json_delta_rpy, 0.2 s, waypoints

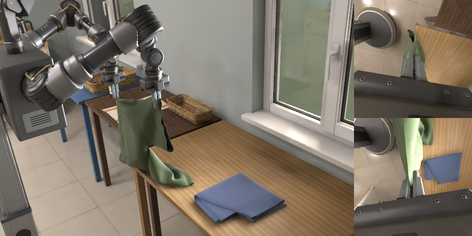R 503 -196 1211, 0 0 -100, 100 0 0, 3. L 490 205 1139, 0 0 -100, 100 -1 0, 3. Base. Camera -189 -1485 1836, 47 77 -43, 83 -55 -8

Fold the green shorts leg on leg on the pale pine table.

{"right": {"position": {"x": -0.3, "y": 0.0, "z": 0.5}, "grip": 0.04}, "left": {"position": {"x": -0.4, "y": 0.2, "z": 0.0}, "rotation": {"roll": 0.0, "pitch": 0.0, "yaw": -0.1}, "grip": 0.00}, "base": {"forward": -0.2, "left": 0.0, "turn_left": 0.0}}
